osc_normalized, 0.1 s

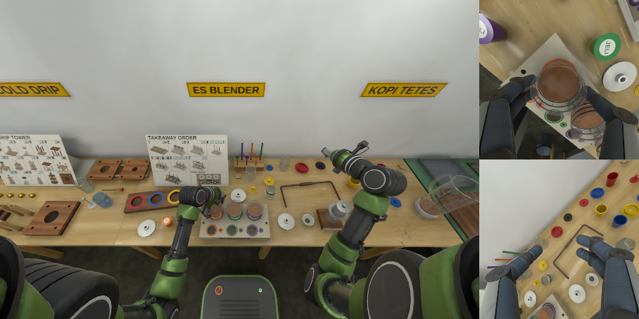R 525 -365 364, 63 -25 -73, -60 -76 -25, 52, tips 0 -35 145, 12 34 146, -12 34 146. L 446 117 99, 0 0 -100, 71 -70 0, 68, tips 0 43 145, 12 -42 147, -12 -41 146. Base. Head 0 52. Camera 108 -1 896, 62 0 -78, 0 -100 0

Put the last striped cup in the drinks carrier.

[0.000, 0.000, 0.000, 0.000, 0.000, 0.000, 0.18, 0.000, 0.000, 0.000, 0.000, 0.000, 0.000, 0.000, 0.000, 0.000, -0.001, -0.001, 0.008, 0.000, 0.000, 0.000, -0.16, 0.000, 0.011, 0.000, 0.000, -0.010, 0.000, 0.000, -0.010, 0.000, 0.000, 0.000, 0.000, 0.000, 0.000]
